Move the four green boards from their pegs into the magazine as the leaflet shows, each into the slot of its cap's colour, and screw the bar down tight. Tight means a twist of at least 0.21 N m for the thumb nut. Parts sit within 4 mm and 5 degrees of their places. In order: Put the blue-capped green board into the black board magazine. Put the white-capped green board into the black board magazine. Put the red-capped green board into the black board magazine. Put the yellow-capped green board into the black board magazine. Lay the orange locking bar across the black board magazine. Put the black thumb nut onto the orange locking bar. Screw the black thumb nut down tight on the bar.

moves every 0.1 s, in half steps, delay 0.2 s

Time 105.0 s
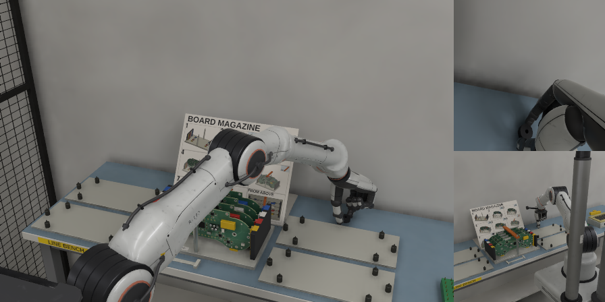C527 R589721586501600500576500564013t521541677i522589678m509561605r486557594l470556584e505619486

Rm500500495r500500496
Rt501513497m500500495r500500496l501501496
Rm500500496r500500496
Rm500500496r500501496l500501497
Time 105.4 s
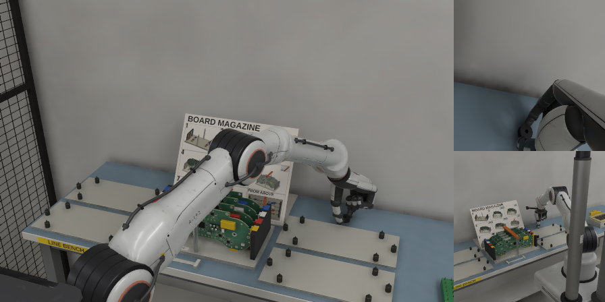C527 R589722586500600500576500564011t522542676i522588678m509562600r486557589l470557580e505619486

Rm500500496r500501496l500500497
Rm500500496r500501496l500501497
Rm500500496r499501496l500501497
R496496500
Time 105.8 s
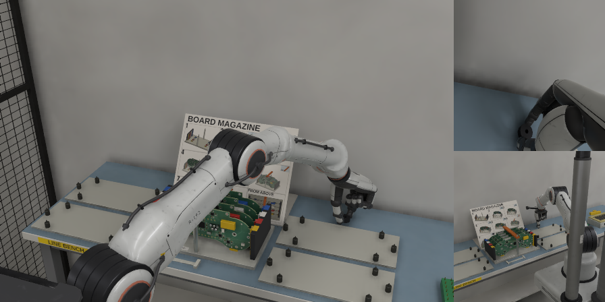C527 R589722586500600500576500564011t521542676i522588678m509562594r486558584l470558576e505619486

Rm500501497r499502498l500501498
hold
R499498497m500502498r500502499
hold
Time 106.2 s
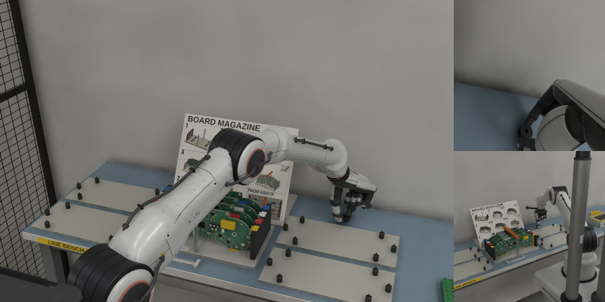C527 R588721586500600500576500564011t521542676i522588678m510562590r486559580l469559573e505619486

R499486497
R500466500
R496442498
R485422495499500502500
R463414489
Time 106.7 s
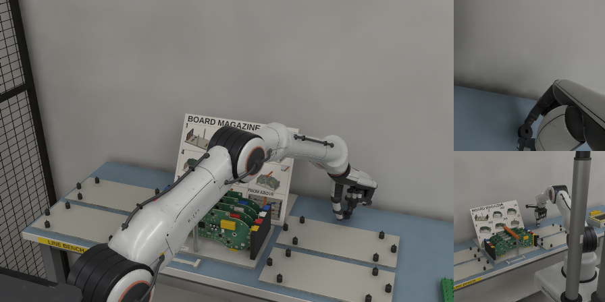C527 R588719586501600500576500564012t521542676i522588678m510564589r486560580l469560572e504618486

R437418483495500502500
R418432477492500503500
R413442474494498504500
R407446472494498504500
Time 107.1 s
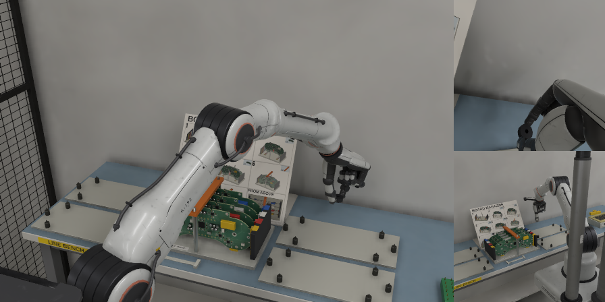C527 R579700583500600498577501564012t521542676i522588678m510564589r486560580l469560572e499603482

R406452469
R402454469494500504500
R403456467
R402458465495498502500
